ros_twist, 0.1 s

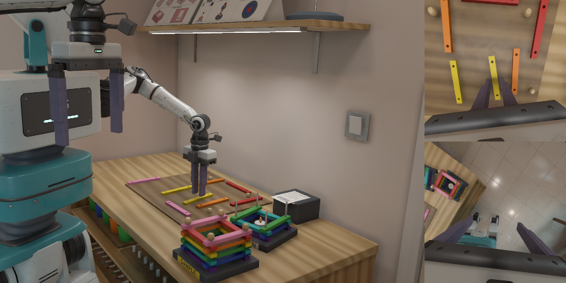R 356 -110 406, 0 0 -100, 0 -100 0, 128. L 187 580 43, 0 0 -100, 97 -24 0, 27. Base. Camera 925 -667 572, -47 85 -23, 87 49 3

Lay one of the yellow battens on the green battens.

right_twist: {linear: {x: 0.000, y: 0.000, z: 0.000}, angular: {x: 0.00, y: 0.00, z: 0.00}}
right_gripper: {position: 0.128}
left_twist: {linear: {x: -0.007, y: 0.002, z: -0.055}, angular: {x: 0.00, y: 0.00, z: 0.00}}
left_gripper: {position: 0.027}
cmd_vel: {linear: {x: 0.000, y: 0.000}, angular: {z: 0.00}}
